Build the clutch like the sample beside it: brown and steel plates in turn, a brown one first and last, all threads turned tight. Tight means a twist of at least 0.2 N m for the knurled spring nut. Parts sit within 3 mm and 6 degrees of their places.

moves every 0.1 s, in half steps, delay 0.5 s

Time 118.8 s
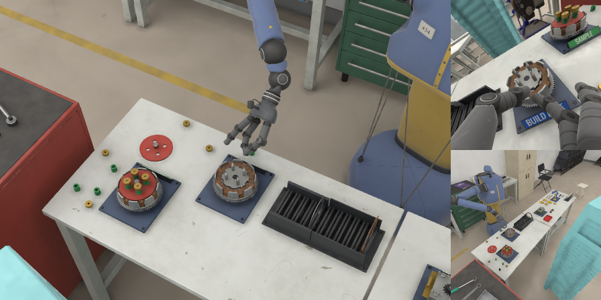C552 R503908565457555429443545569042t500498673i515603672m485522677e509820727

R533470478498502499500
R553464458499510489500
R566466446501520477500
R566470443500530466500e498474384
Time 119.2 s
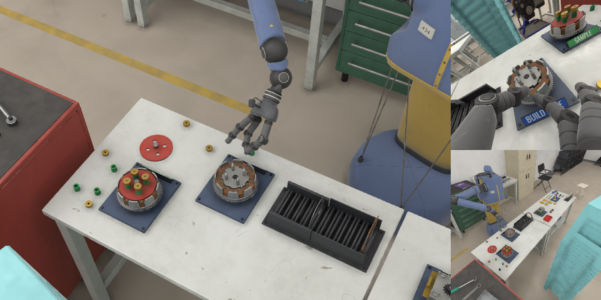C552 R504908566457555429443545569045t500495673i515603672m485522678e509820728

R555476449500538459500e498494392
R547480456499542455500
R550480453498544452500
R555482449499546448500
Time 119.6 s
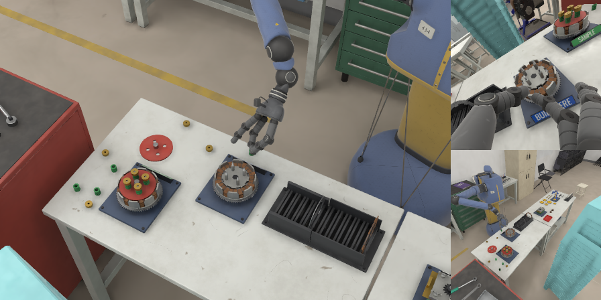C552 R510903561457556429447548570045t500495673i515603672m485522678e509816720

R557482444499548445500
R558484442498550443500
R557486444498552443500e516500425
R556488442499550442500e514508433
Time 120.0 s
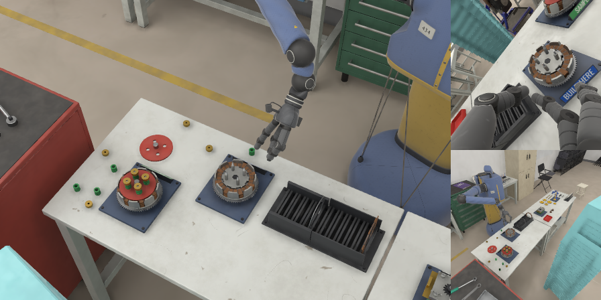C552 R522898551458568439482559578045t500495673i515603672m485522678e509811697

R557490441498550443500
R557494441498548446500
R560500438497538456500
R557504438497526469500
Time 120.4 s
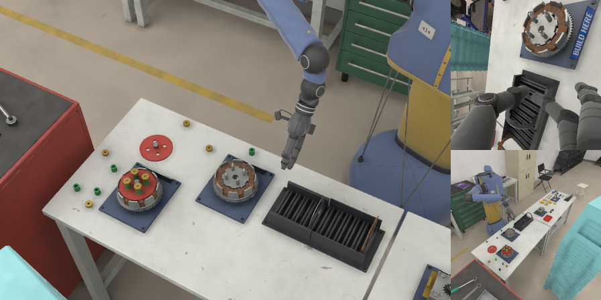C552 R534896539470582451534557574045t500495673i515603672m485522678e513807677

R545512449498514483500
R531512466
R517506486
R505500497
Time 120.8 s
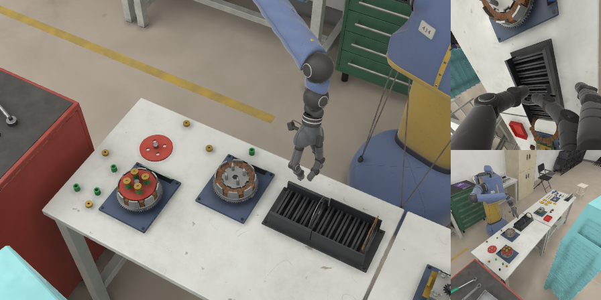C552 R547895527490590458579533552045t500495673i515603672m485522678e516810663

hold
hold
R500512490e503506490
R498528483502498501500e507512479
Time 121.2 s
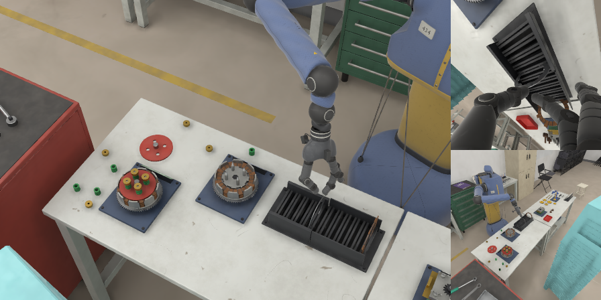C552 R556897516498591458589520541045t500495673i515603672m485522678e518815652

R497534482503498503500
R496530486
R496526492
R498522493499500502500
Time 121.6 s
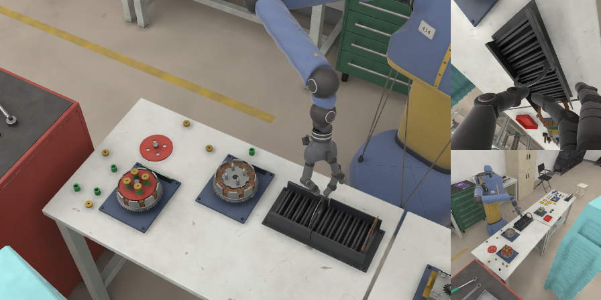C552 R557898515498590457589521541045t500495673i515603672m485522678e518815652

R499512494
hold
hold
hold
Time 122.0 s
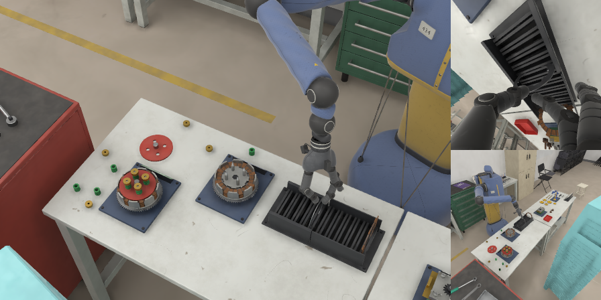C552 R556904512498591459588521542045t500495673i515603672m485522678e520818648

Rt500510494m500492501
Rm500483494
Rm500483493
Rt500504497m500483493
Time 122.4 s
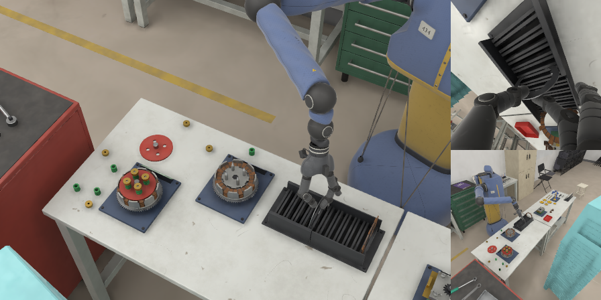C552 R555908510497591459588522542045t500495673i515603672m485522678e520820647

Rm500483492
hold
Rt500505498
Rt500507498
Rt500508497
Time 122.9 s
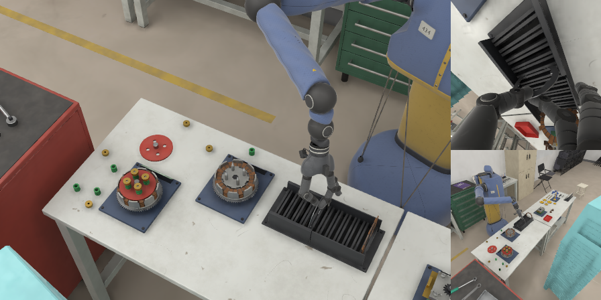C552 R555908510497591459588522542034t500502669i515603672m485514676e520820647

hold
hold
R503482500
R503466500
R503448503
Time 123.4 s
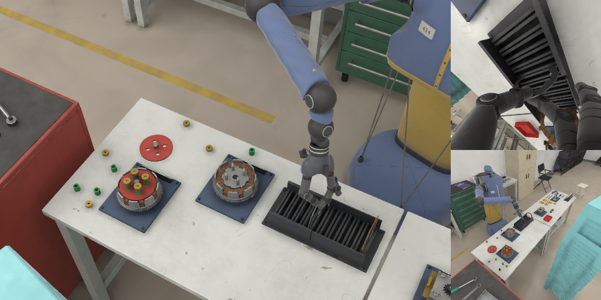C552 R555908510497591459588522542033t500502670i515603672m485512675e520820647

R503432503
R503410500e509450505
R499392502
R483396512
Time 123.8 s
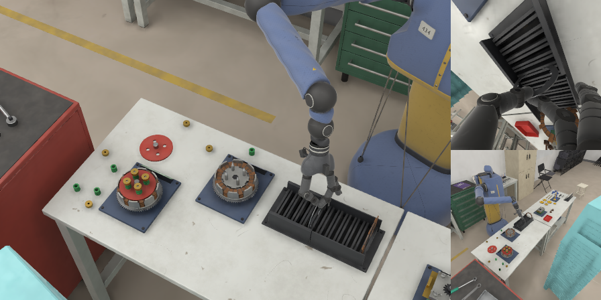C552 R555907510497591459588522542032t500502670i515603672m485512676e520820647

R465416523501496506500
R449442536496482523500
R446462546492466540500
R452482551489454554500e480476580
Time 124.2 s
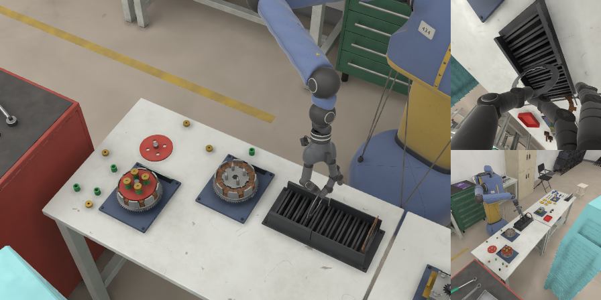C552 R555893511497591458588522542032t500503670i515603672m485512676e521811648

R461494551489448561500
R461506553489446564500
R458514554487446562500
R459520552488450558500e467538615
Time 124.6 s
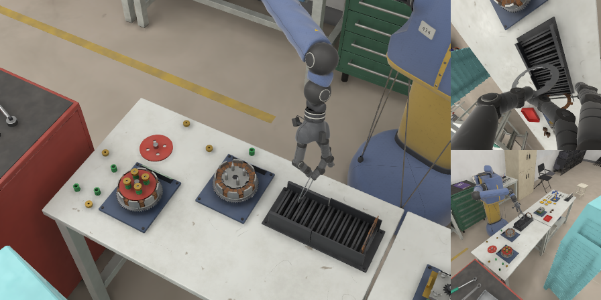C552 R546874517491589456581533549032t500503670i515603672m485512676e521801655

R461522551489454554500e475532615
R463522545490458549500e477546616
R466524542490462544500e478566614
R465526539490462541500e482576615
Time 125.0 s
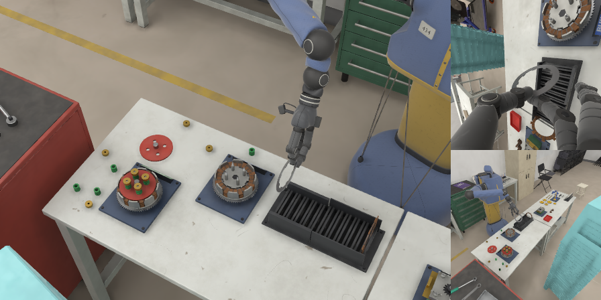C552 R535873528473576441534564568032t500503670i515603672m485512676e516798674

R462526539490462541500e488578618
R458528541490464541500
R454530543491466539500
R446534543491468536500
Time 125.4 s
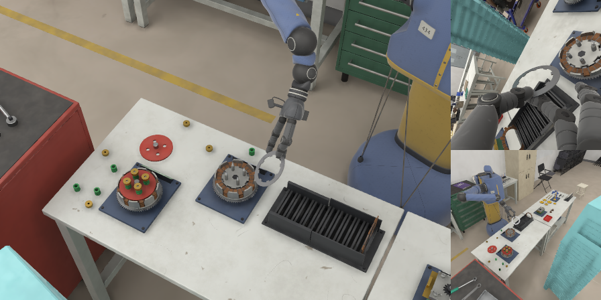C552 R526878537468560426484573566032t500503670i515603672m485512675e511805697

R432540548493476528500e511558587
R428544547494484516500e512542567
R446544533
R470534517
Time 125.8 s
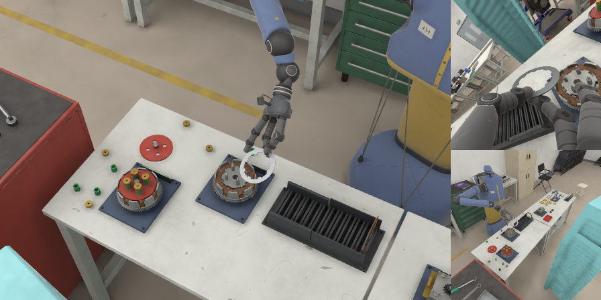C552 R517884546473546415446566553032t500503670i515603672m485512675e508819720

R488518505
hold
R503494500
hold
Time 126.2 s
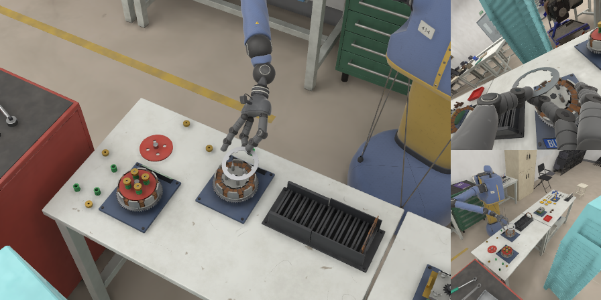C552 R504892555478539410429557542032t500503670i515603672m485512675e510830738

hold
R504510498509500505500
R505524497518500510500
R505530497516500508500
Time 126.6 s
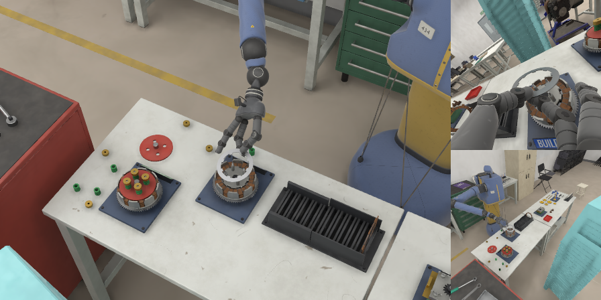C552 R499898557479538410428557541032t500503670i515603672m485512675e510833740

R504532498512500505500
R503532500507500504500
R503528500
R501520498504500498500
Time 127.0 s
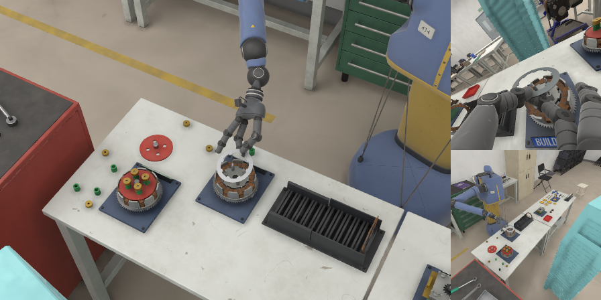C552 R500899557479542412427553543032t500503670i515603672m485512675e510833740

R501508498505502497500
R501500498
R503498500501500498500
hold
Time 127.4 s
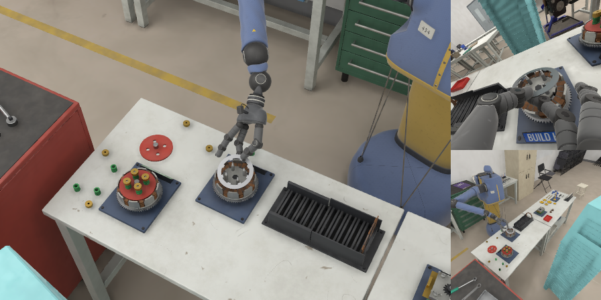C552 R500907557477547415425547547032t500503670i515603672m485512675e509832735

hold
Rt500491505m500508499
Rt500485508
Rt500479510m500508499
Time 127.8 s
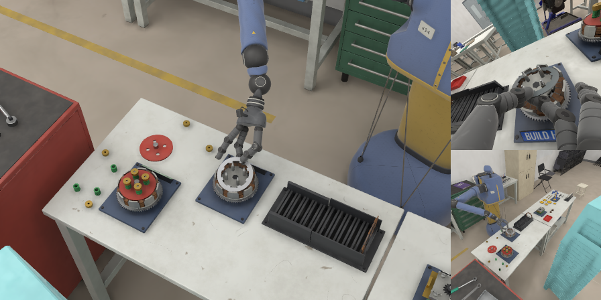C552 R499910556477550416426547548032t500503670i515603672m485512675e509832733

Rt500488505m500508498
Rt500503499m500509499
Rt500510496m500510500
Rt500509496m500508502
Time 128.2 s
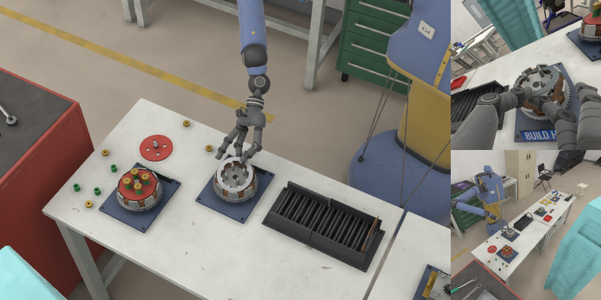C552 R499910556478550416427548548037t500499672i515603672m485515675e509832733

Rt500505497m500503503
Rm500495503
Rm500492502
Rm500490501
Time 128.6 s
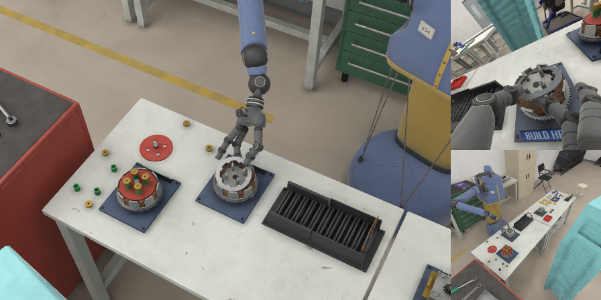C552 R499910556478550416426548548054t500488677i515603672m485526673e509832733

Rm500487498
Rm500488496
Rm500496496
Rm500506498
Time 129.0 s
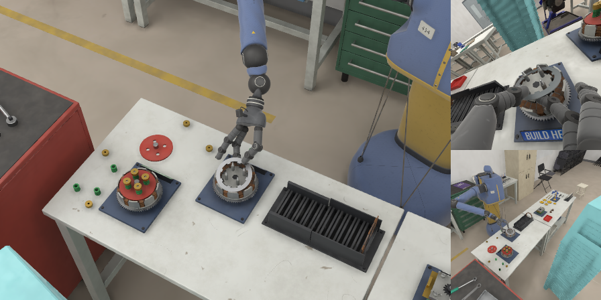C552 R499910556478550416426548548048t500495674i515603672m485529677e509832733

R506496502m500508498
R514492517m500509499e504496517
R523488532m500512501e507498532
R525488539m500511503e510502545
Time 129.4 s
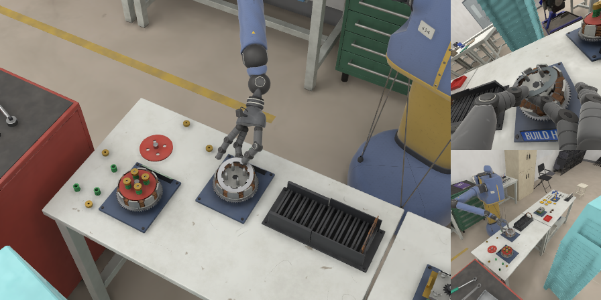C552 R499910556478550416426548548042t500495674i515603672m485517676e509832733

R525490536m500502503e509502539
R515496523m500494503
Rt500499500m500492502
Rm500493502
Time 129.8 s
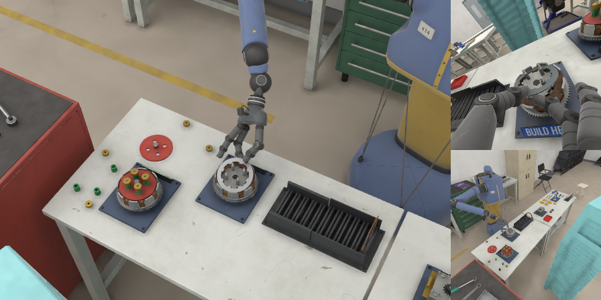C552 R501909559478550416426548548046t500495674i515603672m485524673e509832735

Rm500496501
R504492498
R506472492
R510450482501502498500
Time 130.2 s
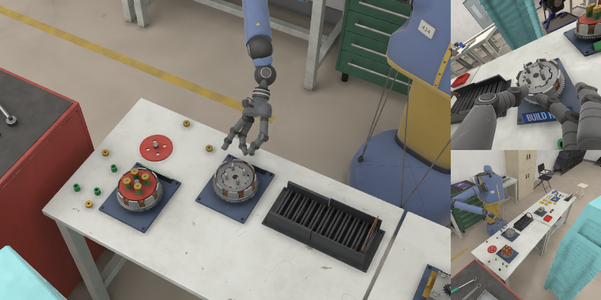C552 R505908565477550416426548548048t500495674i515603672m485528677e511832742

R519430461502508491500
R530420439504514485500e490442427
R535418420507518482500
R538426410507520482500
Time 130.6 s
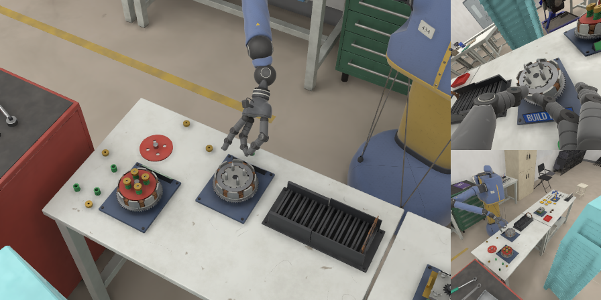C552 R505907565478550416427548548046t500494674i515603672m485523678e511831742

R538450407504520483500
R536484416506518484500e499464385
R528524435504516485500e500488403
R523552454505514488500e498512428
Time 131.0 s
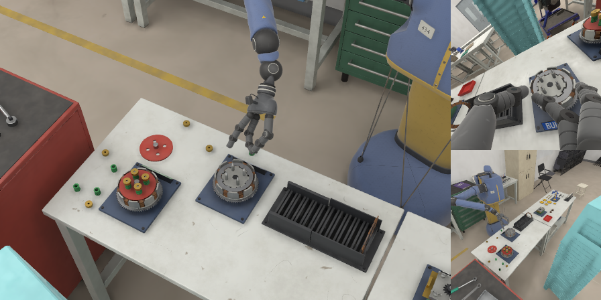C552 R509893555476553419434552554046t500494674i515603672m485523678e509824733

R515566476502508491500e496530455
R507560488501504496500
R504544498
R504530501
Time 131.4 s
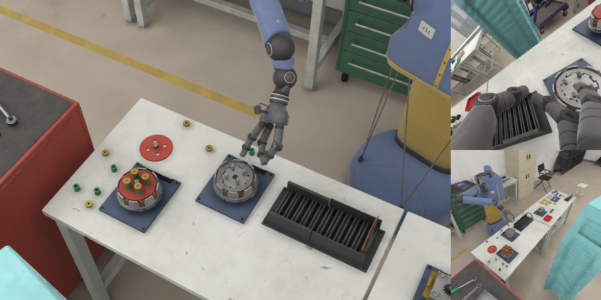C552 R516886536473560424450558564046t500494674i515603672m485523678e509812707

R504524501
R503522500
R505514497
R508502496
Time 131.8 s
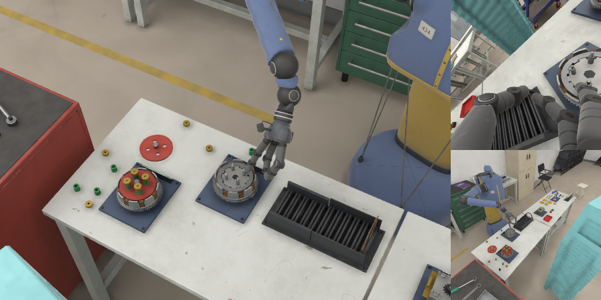C552 R518900531472563427457560568046t500494674i515603672m485523678e508815695

R508496496
hold
hold
hold
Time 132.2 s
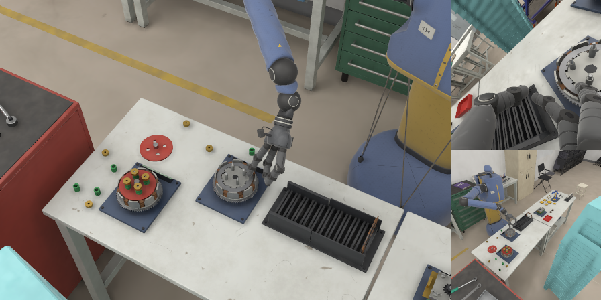C552 R518905531472563427457559568046t500494674i515603672m485523678e508819694

R503478500
R503456500
R503438503499500502500e504470514
R503430505497498503500e505468519
R498418514495494506500e504472539
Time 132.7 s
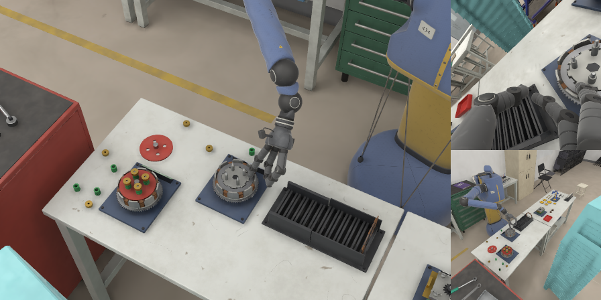C552 R519905530472563427456559568046t500494674i515603672m485523678e508820693

R491414526492490509500
R486434543492490509500
R481468557492490509500
R474506569490488512500
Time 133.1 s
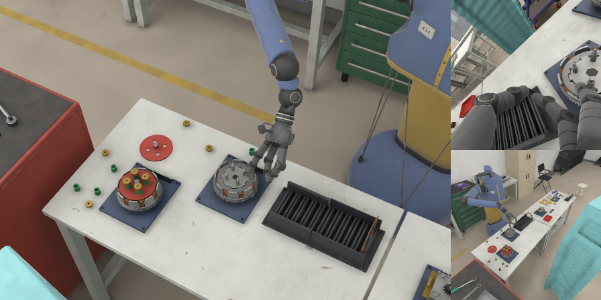C552 R519898531472562427456560567046t500494674i515603672m485523678e508816695

R472538581489486514500e502564623
R469562584489484514500
R470574579489484514500
R477580569487486513500
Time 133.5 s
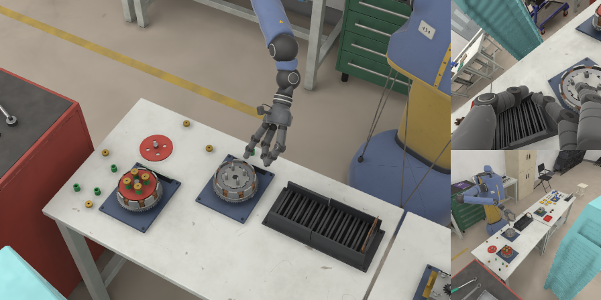C552 R517882536473557422449560562046t500494674i515603672m485523678e509811707

R480578559490488510500
R486562543494492508500e512542549
R493544528
R500522513
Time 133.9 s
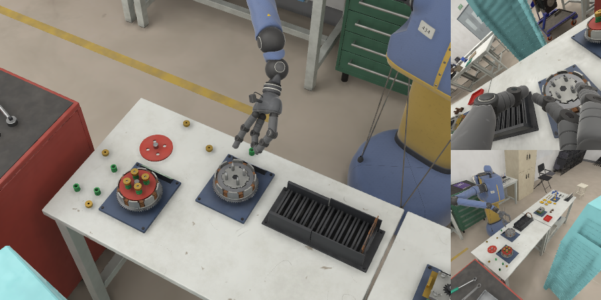C552 R511888553476549416438558552046t500494674i515603672m485523678e509822731

hold
R503498500
hold
R505494497
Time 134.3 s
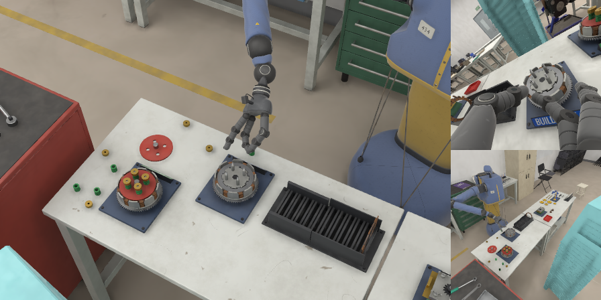C552 R506903564479542412430557543046t500494674i515603672m485523678e512836747

R520480491
R539464481
R566458461501504496500
R583458444502510488500
R587466439504518480500
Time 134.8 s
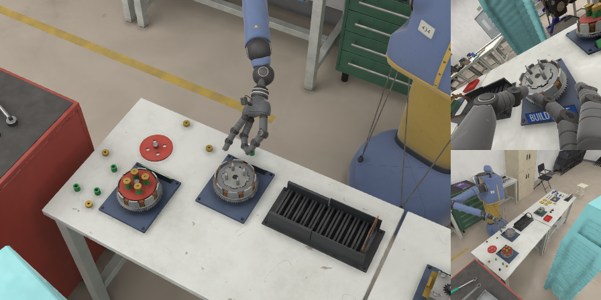C552 R505908567480541411429556542046t500494674i515603672m485523678e512837748

R581472443507526470500
R575478448508530465500
R569480451508530465500
R564484454508532465500e500440375
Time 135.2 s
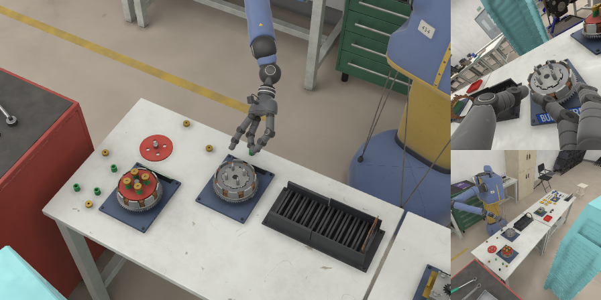C552 R513902563479541411430557543046t500494674i515603672m485523678e511835743

R560484456508532465500e507438376
R561484455509534464500e514440374
R562486453509534461500e523442369
R564488451509536461500e529446374
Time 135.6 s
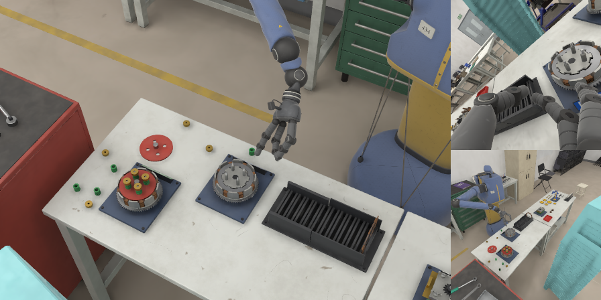C552 R530897550474549417452568555046t500494674i515603672m485523678e507828721

R570488447512538458500e535452373
R579488439511542452500e542464368
R589488431511548446500e546476369
R594492424513552441500e548494373
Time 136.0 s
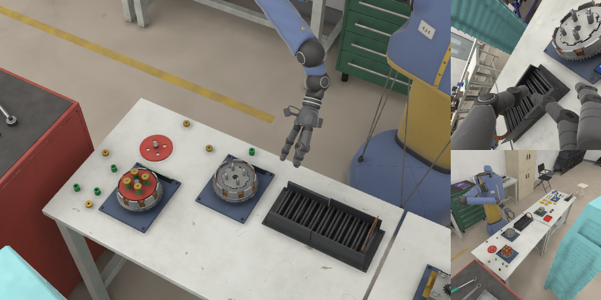C552 R543894541471561426485574566046t500494674i515603672m485523678e508815694

R596492421513552441500e546508385
R598496420512550442500e544522394
R598500420508544450500
R592504423507532464500
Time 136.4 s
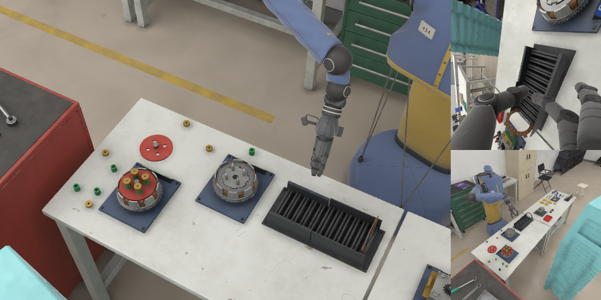C552 R558892529474574438528567569046t500494674i515603672m485523678e516804666

R580510431504518480500
R562514447
R539514465
R518506484
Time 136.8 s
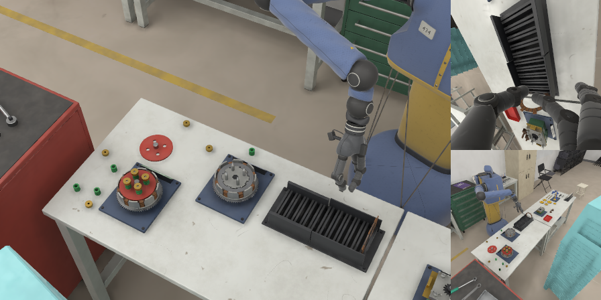C552 R579892513490588453576537553046t500494674i515603672m485523678e526805641

hold
R503498500
hold
hold
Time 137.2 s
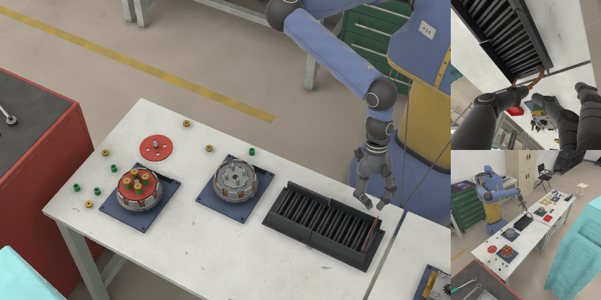C552 R596895498499591458589520541046t500494674i515603672m485523678e536810623

R498516496e497510500
R495532493e497520497
R495538491e497530495
R496532489e498530493
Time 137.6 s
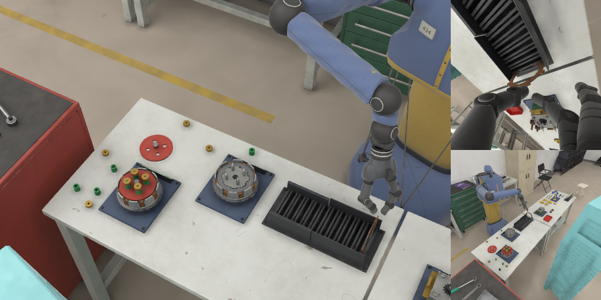C552 R598896496499590457589520541046t500494674i515603672m485523678e537811621

R496526489e498522496
R499522492e499520494
R501514496e497512500
R501504498
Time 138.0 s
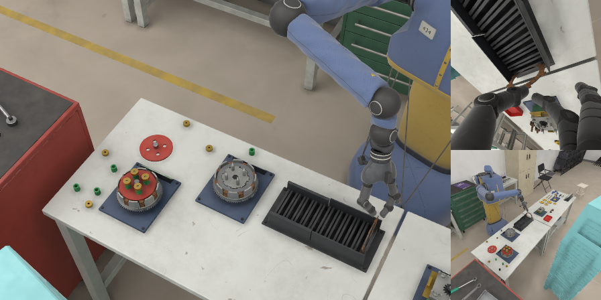C552 R598899495499590457589521541046t500494674i515603672m485523678e537812620

hold
hold
Rt500510494m500490500
Rm500483494
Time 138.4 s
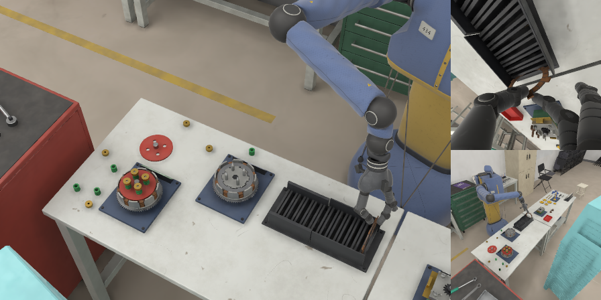C552 R596906493499590457589520541046t500494674i515603672m485523678e537817619

Rt500508495m500483493
Rt500505497m500483493
Rt500506497m500483492
hold
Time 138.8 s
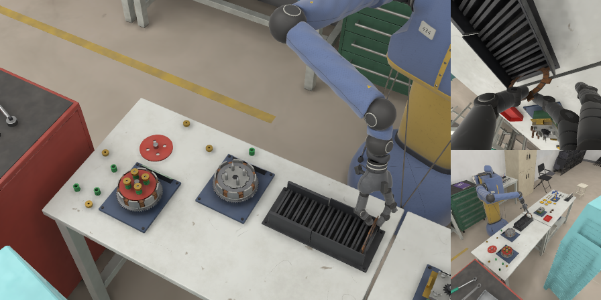C552 R596907493499590457589521541045t500495673i515603672m485522678e538817619

R503498500500498500500t500508496
Rt500509496
Rt500510495
hold
hold
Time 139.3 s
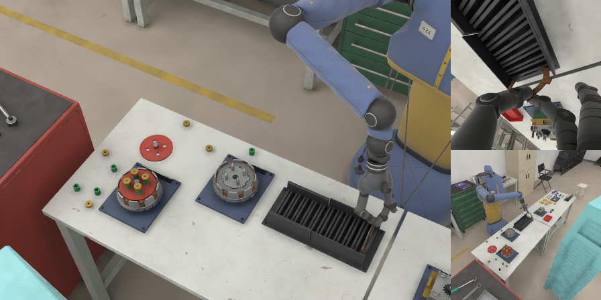C552 R596907493499590457589521541034t500501669i515603672m485513676e538817619

R502484501
R502468501
R503452500
R503442500
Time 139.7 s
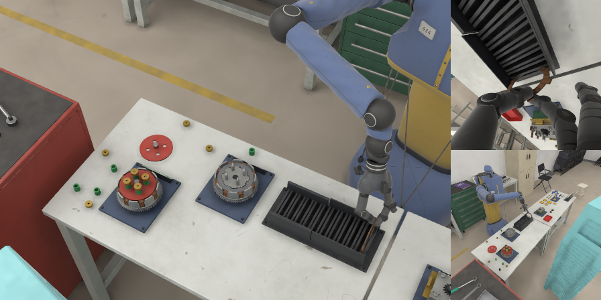C552 R596907493499590457588520542033t500503669i515603672m485514676e537817619

R503422500
R502406501
R493408505
R479420513e495454527
